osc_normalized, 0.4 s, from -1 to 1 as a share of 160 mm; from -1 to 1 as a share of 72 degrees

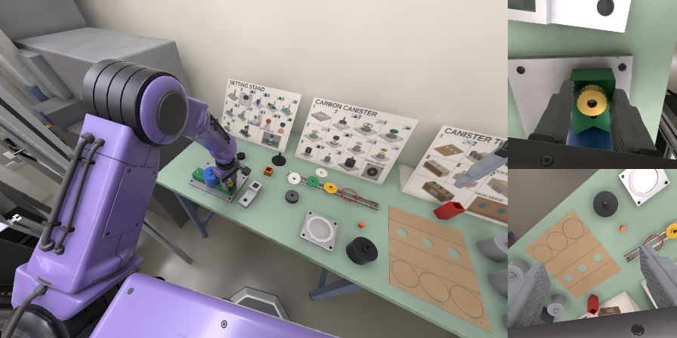R 351 -330 417, 0 0 -100, 64 77 0, 94. L 508 220 68, 0 0 -100, -91 42 0, 39. Base. Camera 126 19 649, 63 16 -76, 24 -97 0

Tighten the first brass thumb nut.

[0.000, 0.000, 0.000, 0.000, 0.000, 0.000, -1.00, 0.000, 0.000, 0.000, 0.000, 0.000, 0.000, 0.60, 0.000, 0.000, 0.000]
